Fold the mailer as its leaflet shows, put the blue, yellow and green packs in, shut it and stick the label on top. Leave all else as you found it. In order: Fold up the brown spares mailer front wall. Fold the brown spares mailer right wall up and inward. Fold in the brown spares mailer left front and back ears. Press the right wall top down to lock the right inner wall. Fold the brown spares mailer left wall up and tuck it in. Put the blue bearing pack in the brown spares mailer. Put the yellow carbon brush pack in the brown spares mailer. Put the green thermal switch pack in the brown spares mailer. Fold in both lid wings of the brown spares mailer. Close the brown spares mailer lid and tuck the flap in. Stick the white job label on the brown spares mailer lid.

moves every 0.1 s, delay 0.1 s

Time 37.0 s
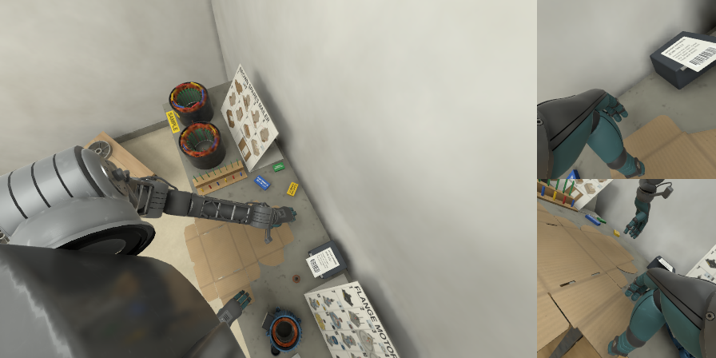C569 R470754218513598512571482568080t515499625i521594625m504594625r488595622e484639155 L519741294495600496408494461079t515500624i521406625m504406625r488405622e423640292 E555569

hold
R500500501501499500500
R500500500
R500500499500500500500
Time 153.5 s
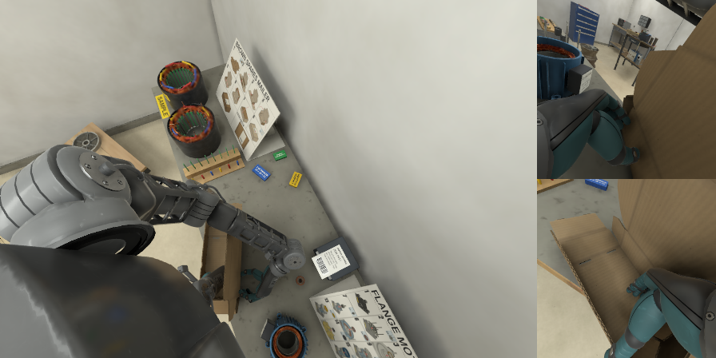C568 R447719245459591493580540544096t516488622i521604625m504606625r487606622e480639155 L474718240419558508502489599042t515482624i521425625m504425625r488424622e449641291 E555569

hold
hold
Rm499512498
hold
hold
Rt494506501m500513498 Li501495501
hold
Rm500513497
hold
Rt495505500
Rm499513497
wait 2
Rt495504500 Li502494501
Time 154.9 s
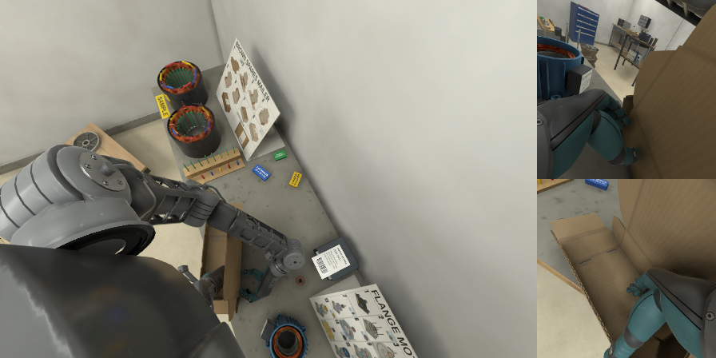C568 R447719244458591493580540544096t517489622i521604625m504606625r487606622e480639155 L474718240419558508502489599042t515482624i521425625m504425625r488424622e449641291 E555569

Rm499513497
hold
Rt495504501
hold
hold
hold
Rm499514498
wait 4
Rm499515497
hold
hold
Rm498515496
hold
hold
Li501494500
hold
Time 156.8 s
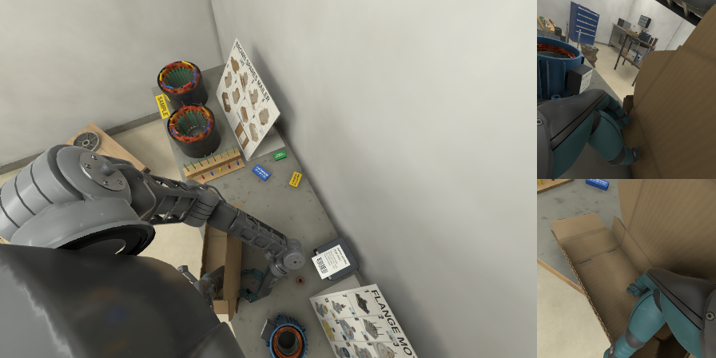C568 R447719245458591493580541545096t517489622i521604625m504606625r487606622e480639155 L474718240419558508502489599042t515482624i521425625m504425625r488424622e449641291 E555569

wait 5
Rm499515497 Li502495501
hold
hold
Rt495505501
Li502495502
hold
hold
Li501495501
Rt494505501
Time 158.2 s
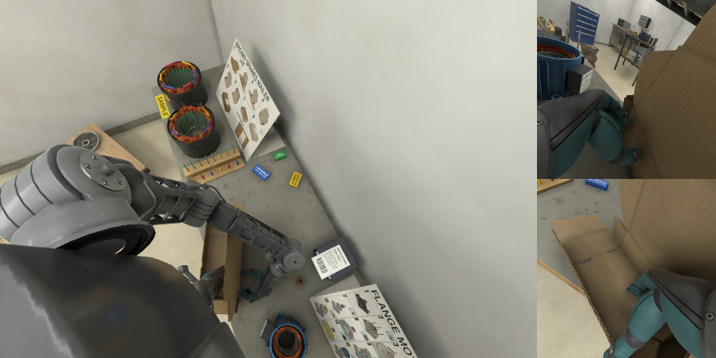C568 R447719245458591493580540544096t518488622i521604625m504607625r487606622e480639155 L474718240419558508502489599042t515482624i521425626m504425625r488424622e449641291 E555569

hold
Li501495500
hold
Rt494505500
Rm500513497
hold
Rt495504500
Rm500512497
Rt495503500
hold
Rm499511497
Rm499511498 Li502495500
hold
Rt494503500
Rm499510498
hold
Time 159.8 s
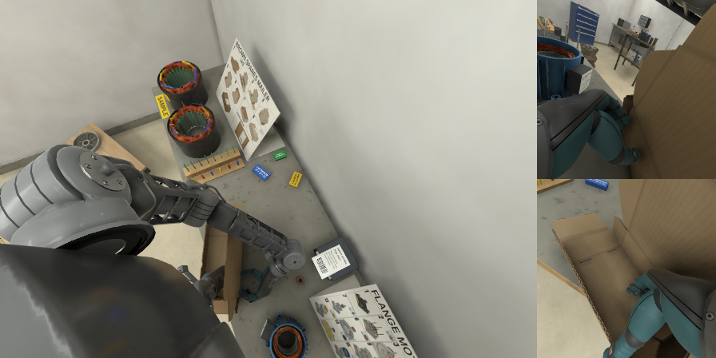C568 R447719245459591493580540545096t518489622i521604625m504607625r487606622e480639155 L474718240419558508502489599042t515482624i521424625m504425625r488424622e449641291 E555569

Rm499510499
Li501496501
hold
Rm500510499
Li502496501
hold
Rt493504500m499509498 Li502497501
hold
hold
Rt493504501 Li501497501
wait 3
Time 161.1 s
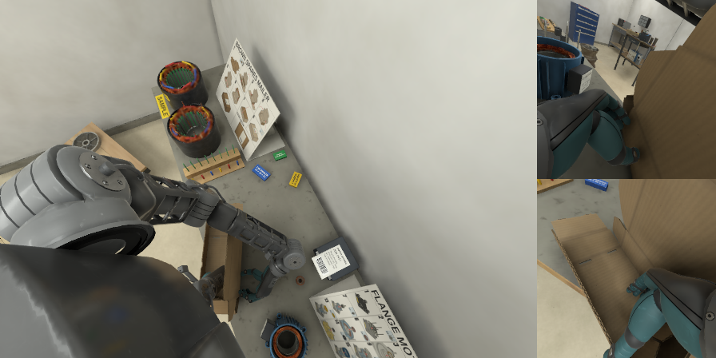C568 R447719245459591493580540544096t518488622i521604625m504607625r487606622e480639155 L474718240419558508502489599042t515482624i521425626m504425625r488424622e449641291 E555569

hold
Rm500509499
hold
hold
Rm500508499
Rt493505500
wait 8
Rm499507499
hold
Rm499507500
hold
hold
Rm500507499
hold
hold
R503503497500500499500m500506499 L494503500
R504501497502500496500 L494503499
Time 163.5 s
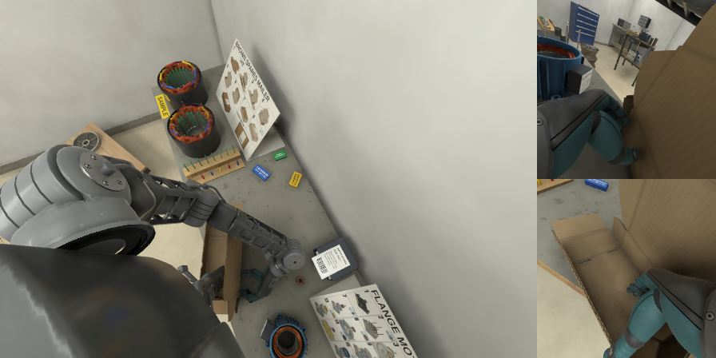C568 R447719245459591493580540544096t518489622i521604625m504607625r487606622e480639155 L474718240419558508502489599042t515482624i521425626m504425625r488424622e449641291 E555569

R503500498502498496500 L494502500500500501500
R502501500501496499500m500497500 L494502503500498500500
R501502503500494500500m500495501 L494502509500495500500i501499500
R501502505500492500500m500495501 L494502514501493501500
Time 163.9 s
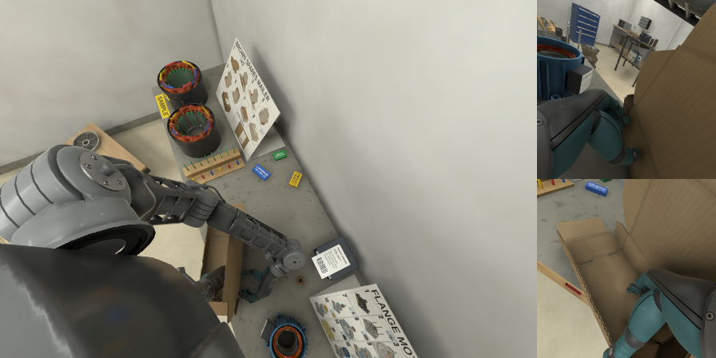C568 R447718245463593494581535546096t518488622i521604625m504612625r487606622e480639155 L474718239419558506500490599044t515482624i521422626m504425625r488424622e448641291 E555569

R501502507500490500500 L494502518501492501500t500499500i500501499
R501502508500489500500t493504501 L493502520500490500500t501495500i500505499m500501500
R500502509500488500500 L492502521500489500500t502491499i499508499m500503500
R499501509500488500500 L492502522500489501500t502488498i500510499m500503499
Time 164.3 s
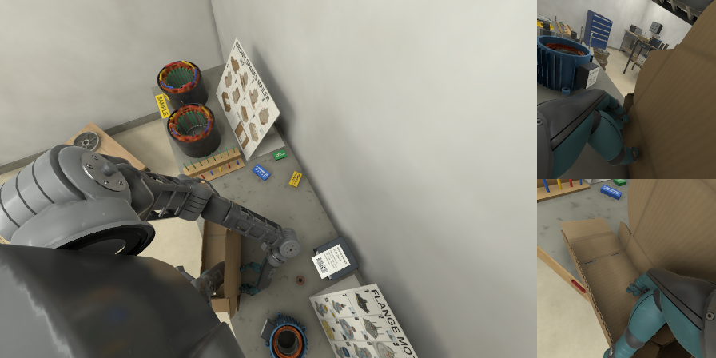C568 R447718247464593489575536555096t517487622i521604625m504607626r487606622e482640157 L473718245418558497489490599043t514480624i521419625m504425625r488424622e443641296 E555569

R500501510501488500500t494507501 L492502521500489501500t502495499
R500501510501488500500 L492502520500489500500t502503501m500499500
R500501510501489500500 L491502519500489500500t502507502i500500501
R501501509500490500500 L491502517500490501500t502509503
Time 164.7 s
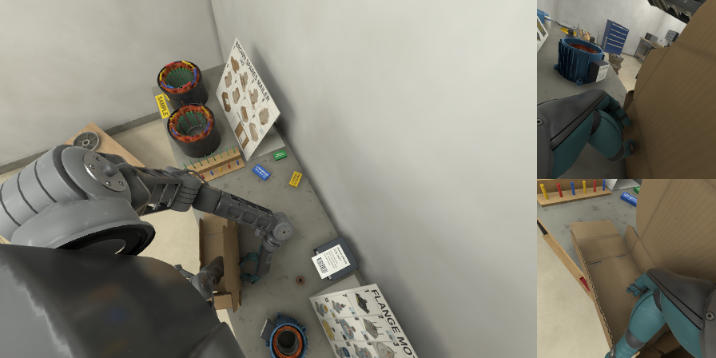C568 R445718250466593484565536567096t515486622i521604625m504607626r487606622e484641161 L472718252420558484474490596025t514468622i521428624m504428624r488424622e436639301 E555569

R501501508500491500500t495506501 L491502515500492501500t502509502i500498500
R501501507500493500500t495506501 L492502513500493501500t501508502i500498500m500499500
R500501505 L495502508t502507501
R498502501500498500500 L498502504i500497501
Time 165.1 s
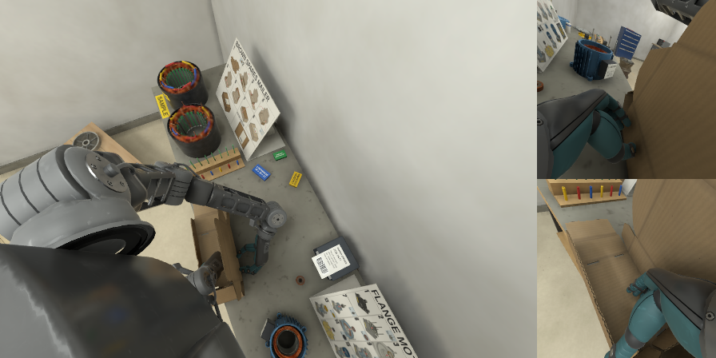C568 R445718252468592480557536574096t516486622i521604625m504607626r487606622e485642164 L471718258422558475463490592031t513474623i521429625m504426625r488424622e431638304 E555569

R497503499498498502500t496506501 L500501502t502506501
R496505498495498504500e503501507 L501501503
R497506499495499504500e505502509 L501500503
R497507498495499504500t499503500m501499500e506502509 L502500503t500503501i500499500m500499501
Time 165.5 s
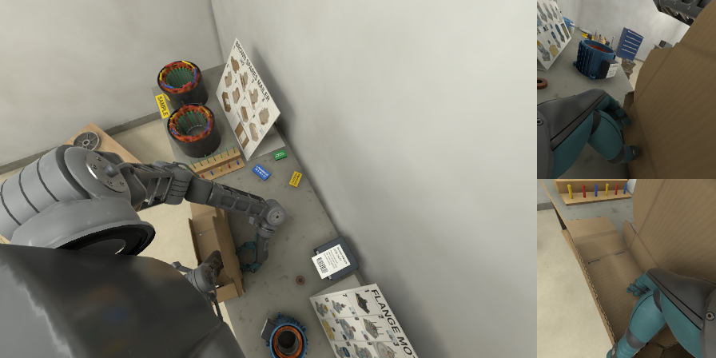C568 R443719253466591476554540574096t513489622i521604625m503607625r487606622e485642166 L471718259422557474462489592038t515479624i521426626m504426625r488424622e432638304 E555569

R496507497e504501506 L506498507502499497500t500502500
Rt500503500 L511495516505499494500
R497507496m503498502 L507493529508500492500e490489520
Rm503498503 L500493538509501490500e484485525
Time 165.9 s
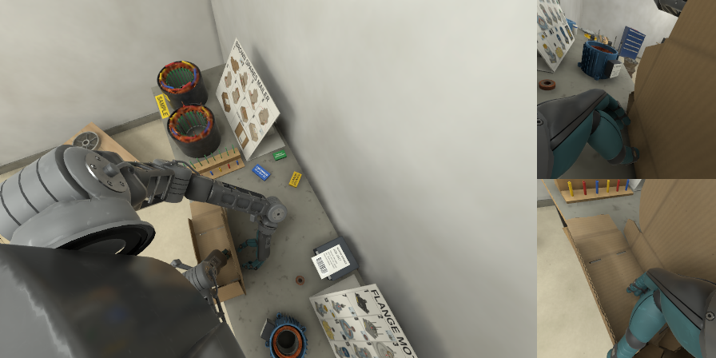C568 R443719253465590474554541573096t513490622i521604625m502608623r487606622e487642167 L474718262425561475460488591042t515482624i521425626m504424626r488424622e431637306 E555569

Rt500502500m503498503 L495493538508501491500
L494494529506501492500
Rt500502501m504498503 L496497516504501496500
hold
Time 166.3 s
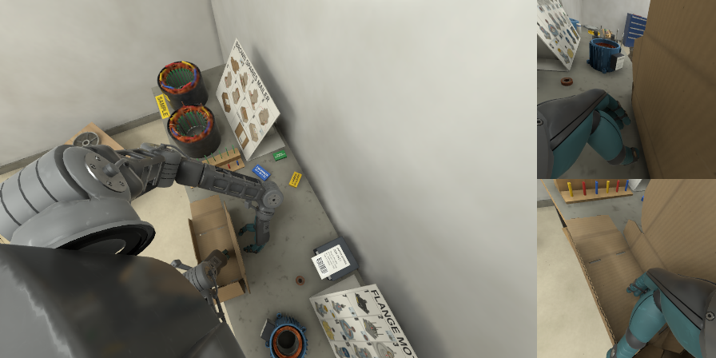C568 R443719253466590475554541573096t514490622i521604625m503607624r487606622e487642167 L474716277433572483460483590042t515482624i521425626m504424626r488424622e424631315 E555569

hold
Rm504499502
Rm504499502
Rm505499502
hold
Rt500503500 L498500500
hold
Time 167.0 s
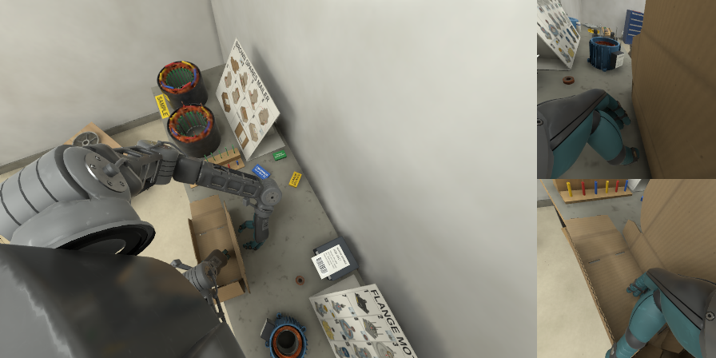C568 R444719253466591475554541573096t515489622i521604625m504606626r487606622e487642167 L473715278434573485460482590042t515482624i521425626m504424626r488424622e424630315 E555569

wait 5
Rm505500501
hold
Rt498502500
hold
Rm502501501
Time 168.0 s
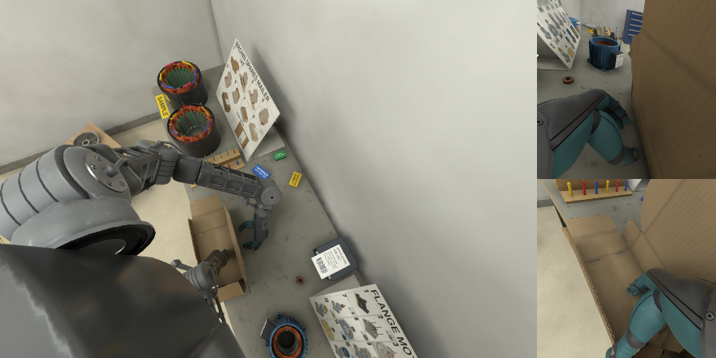C568 R443719253466590475554541573096t515490622i521604625m506605625r487606622e487642167 L473715278434573485460482590042t515482624i521425626m504424626r488424622e424630315 E555569

hold
Rt500502501
Rm500502501
Rm500503501
hold
Rm499504500
hold
Rm498504500
hold
Rt501501500m498505501
Rm498505501
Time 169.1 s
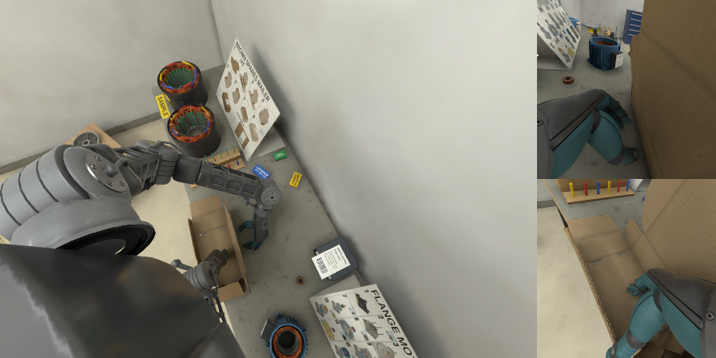C568 R443719253465590475553542574096t515491622i521604625m505605625r487606622e487642167 L473715279434573485460482590042t515482624i521425626m504424626r488424622e424630315 E555569

Rm498505501
Rm498505500
Rm498506500
hold
Rm498506500
hold
Rm498507500
hold
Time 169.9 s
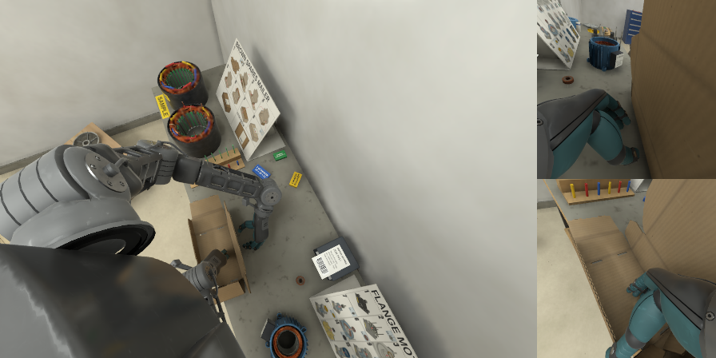C568 R442719253465590475553542574096t516491622i521604625m504605625r487606622e487642167 L473715279434573485460482590042t515482624i521425626m504424626r488424622e424630315 E555569

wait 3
Rm498507499
Rm498508499
hold
hold
Rt499501500
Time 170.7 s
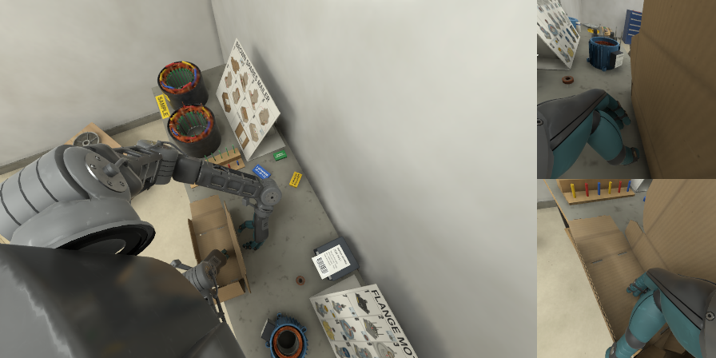C568 R442719253465590475553542574096t516491622i521604625m504606625r487606622e487642167 L473715279434573485460482590042t515482624i521425626m504424626r488424622e424630315 E555569

hold
Rm498508500
hold
hold
hold
hold
hold
hold
hold
Rm498509499
hold
hold
hold
hold
hold
hold
Rm499509499
hold
hold
hold
hold
hold
hold
hold
hold
hold
Rt500501500
hold
hold
hold
hold
hold
Rm499510499
hold
hold
hold
hold
hold
hold
hold
hold
hold
Rm498510499
hold
hold
hold
hold
hold
hold
hold
hold
hold
Rm499510499
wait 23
Rt499500500
L500500500
R501507496498500501500 L493501504500502499500
R501505496500501500500 L485502509500505499500
R501504496500501500500m498510498 L480502509500506500500
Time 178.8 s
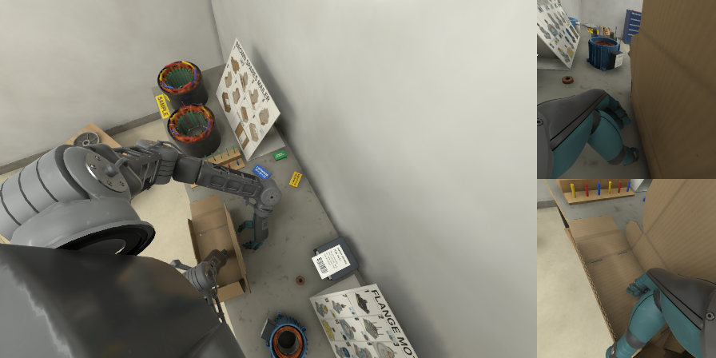C568 R442719253465590475553541574096t516492622i521604625m504606625r487606622e487642167 L472715279434573486461482590042t515482624i521425626m504424626r488424622e423630316 E555569

L482502505
R503505497498497501500 L484502503500500500500
R503505496498494501500m498507498 L486501502500496500500
R503505495499492501500m498507499 L487501501500493500500
